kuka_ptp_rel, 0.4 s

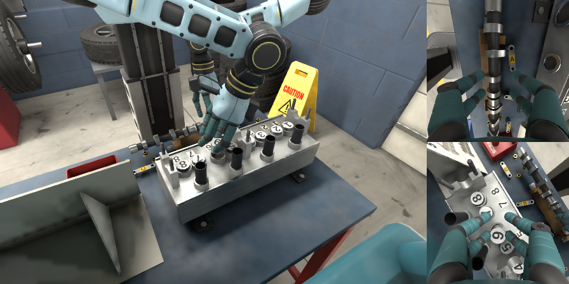R joints 91 -5 -116 64 -75 90 96, 440 -17 164, -20 -34 -92, -86 51 0, 21, tips 19 -18 131, 19 19 131, -19 20 131, -19 -20 131. L joints 75 27 -123 133 -139 78 120, 256 76 85, 21 1 -98, 98 1 21, 42, tips 19 29 131, 19 -29 131, -19 -30 131, -19 29 131. Torso joints 802. Base. Camera 796 -202 509, -66 35 -66, 48 88 0

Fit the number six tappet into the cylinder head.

R: PTP_REL {A1 -0.15, A2 -0.02, A3 -0.05, A4 -0.12, A5 -0.09, A6 -0.08, A7 -0.06}
R: SET_middle({middle_x 0.0, middle_y -1.0, middle_z 0.0})
R: SET_ring({ring_x 0.0, ring_y 1.0, ring_z -1.0})
L: PTP_REL {A1 -0.22, A2 0.01, A3 -0.07, A4 -0.21, A5 -0.22, A6 -0.09, A7 -0.07}
L: GRIP(42.0)
